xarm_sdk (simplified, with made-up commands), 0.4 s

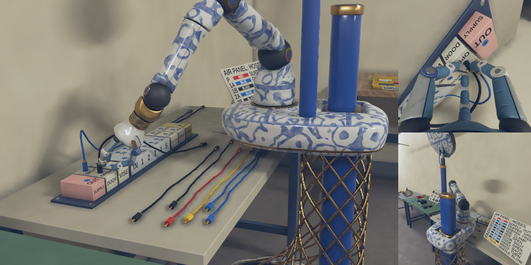R 483 412 89, 61 6 -79, 78 14 61, 24, tips 0 -19 147, 18 10 147, -18 11 147. Base. Camera -127 1542 530, 27 -92 -27, -96 -28 -3
arm.set_servo_cartesian([482.7, 412.3, 89.2, 142.1, 2.4, 98.6])
arm.set_gripper_position(146)
arm.move_thumb(0.0, -19.2, 146.6)
arm.move_index(17.5, 10.4, 147.0)
arm.move_middle(-18.0, 10.9, 146.8)
base.move(0.0, 0.0, 0.0)

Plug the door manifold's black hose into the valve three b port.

arm.set_servo_cartesian([431.5, 380.8, 111.3, 145.6, -0.2, 99.3])
arm.set_gripper_position(144)
arm.move_thumb(0.0, -19.4, 146.7)
arm.move_index(18.3, 11.0, 147.3)
arm.move_middle(-17.0, 9.9, 146.8)
base.move(0.1, -0.2, 0.0)
